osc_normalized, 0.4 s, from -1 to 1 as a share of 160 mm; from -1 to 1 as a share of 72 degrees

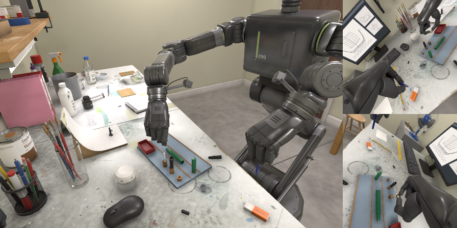R 610 -9 95, 0 0 -100, 56 83 0, 2, tips 17 34 106, 18 57 108, 7 44 67, -10 41 60, -22 41 54. L 519 270 163, 0 0 -100, -94 34 0, 0, tips 15 -35 125, 16 -53 126, 7 -44 68, -10 -41 61, -22 -40 55. Base. Camera 898 478 511, -48 -73 -48, -82 57 -4

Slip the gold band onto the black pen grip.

[0.073, 0.277, -0.029, 0.001, -0.002, -0.127, 1.00, 0.000, 0.000, 0.000, 0.000, 0.000, 0.000, 0.000, 0.000, 0.000, 0.000, 0.000, 0.000, 0.000, 0.000, 0.000, 0.000, 0.002, 0.000, 0.000, 0.000, 0.000, 1.00, 0.000, 0.000, 0.000, 0.000, 0.000, 0.000, 0.000, 0.000, 0.000, 0.000, 0.000, 0.000, 0.000, 0.000, 0.000, 0.000, 0.000, 0.000]
